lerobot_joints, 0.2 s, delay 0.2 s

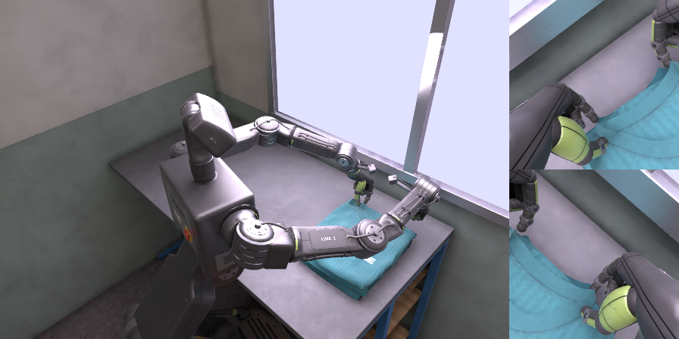R joints 72 18 -57 37 73 -73 -10, 647 -179 57, -33 6 -94, 86 43 -27, 11, tips 15 28 124, 16 64 125, 6 43 73, -10 40 65, -21 39 59. L joints 86 8 -101 60 78 -58 67, 605 -22 62, -25 -22 -94, -96 -7 27, 13, tips 15 -27 124, 16 -66 125, 6 -43 74, -10 -40 66, -22 -39 59. Torso joints 379. Base. Camera -224 -801 1061, 36 72 -60, 87 -50 -7
{"right_j1.pos": 71.9, "right_j2.pos": 18.1, "right_j3.pos": -57.4, "right_j4.pos": 37.3, "right_j5.pos": 72.8, "right_j6.pos": -72.5, "right_j7.pos": -9.8, "right_grip.pos": 12, "right_thumb_x.pos": 15.3, "right_thumb_y.pos": 27.5, "right_thumb_z.pos": 123.6, "right_index_x.pos": 15.7, "right_index_y.pos": 64.3, "right_index_z.pos": 124.5, "right_middle_x.pos": 6.4, "right_middle_y.pos": 43.3, "right_middle_z.pos": 73.1, "right_ring_x.pos": -9.8, "right_ring_y.pos": 40.2, "right_ring_z.pos": 64.9, "right_little_x.pos": -21.5, "right_little_y.pos": 39.3, "right_little_z.pos": 58.9, "left_j1.pos": 86.4, "left_j2.pos": 7.7, "left_j3.pos": -101.4, "left_j4.pos": 59.7, "left_j5.pos": 78.0, "left_j6.pos": -58.5, "left_j7.pos": 67.4, "left_grip.pos": 13, "left_thumb_x.pos": 15.2, "left_thumb_y.pos": -26.8, "left_thumb_z.pos": 123.9, "left_index_x.pos": 15.5, "left_index_y.pos": -66.1, "left_index_z.pos": 124.8, "left_middle_x.pos": 6.2, "left_middle_y.pos": -43.3, "left_middle_z.pos": 73.8, "left_ring_x.pos": -9.8, "left_ring_y.pos": -40.0, "left_ring_z.pos": 65.9, "left_little_x.pos": -21.5, "left_little_y.pos": -39.0, "left_little_z.pos": 59.3, "t1.pos": 379.1, "forward.pos": 0.0, "left.pos": 0.0, "turn_left.pos": 0.0}

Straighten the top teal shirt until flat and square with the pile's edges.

{"right_j1.pos": 71.6, "right_j2.pos": 18.7, "right_j3.pos": -57.4, "right_j4.pos": 38.6, "right_j5.pos": 72.7, "right_j6.pos": -72.7, "right_j7.pos": -9.1, "right_grip.pos": 0, "right_thumb_x.pos": 16.2, "right_thumb_y.pos": 40.2, "right_thumb_z.pos": 121.3, "right_index_x.pos": 17.0, "right_index_y.pos": 52.0, "right_index_z.pos": 122.2, "right_middle_x.pos": 6.5, "right_middle_y.pos": 43.3, "right_middle_z.pos": 68.4, "right_ring_x.pos": -9.8, "right_ring_y.pos": 40.2, "right_ring_z.pos": 60.7, "right_little_x.pos": -20.5, "right_little_y.pos": 39.3, "right_little_z.pos": 55.9, "left_j1.pos": 86.4, "left_j2.pos": 7.8, "left_j3.pos": -101.5, "left_j4.pos": 60.1, "left_j5.pos": 77.8, "left_j6.pos": -58.5, "left_j7.pos": 67.7, "left_grip.pos": 0, "left_thumb_x.pos": 16.5, "left_thumb_y.pos": -39.8, "left_thumb_z.pos": 121.0, "left_index_x.pos": 17.0, "left_index_y.pos": -53.8, "left_index_z.pos": 121.8, "left_middle_x.pos": 6.2, "left_middle_y.pos": -43.3, "left_middle_z.pos": 71.1, "left_ring_x.pos": -9.8, "left_ring_y.pos": -41.0, "left_ring_z.pos": 63.3, "left_little_x.pos": -20.6, "left_little_y.pos": -39.1, "left_little_z.pos": 56.7, "t1.pos": 379.0, "forward.pos": 0.0, "left.pos": 0.0, "turn_left.pos": 0.0}
